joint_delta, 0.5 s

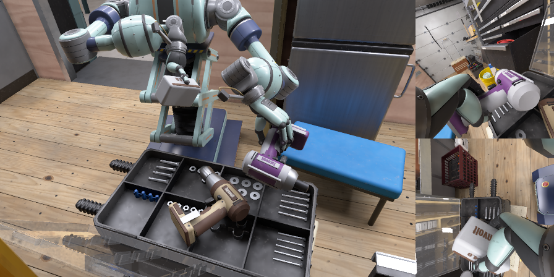R joints 91 1 -83 111 -136 99 51, 497 154 813, 79 58 -19, 15 -48 -86, 68, tips 15 9 125, 20 92 127, 4 92 125, -13 92 121. L joints 49 41 -27 101 8 -115 81, 600 426 721, 21 7 -97, -31 -94 -14, 19, tips 16 -31 123, 20 -68 126, 4 -63 125, -12 -62 121. Torso joints 105. Camera 1189 404 1252, -74 -19 -65, -20 98 -6

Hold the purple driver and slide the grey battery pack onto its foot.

R502500502503501503500485t502543489i500481501m501484498r501493500 L775577118440773482829485t500466484i500527490m500510496r499503499
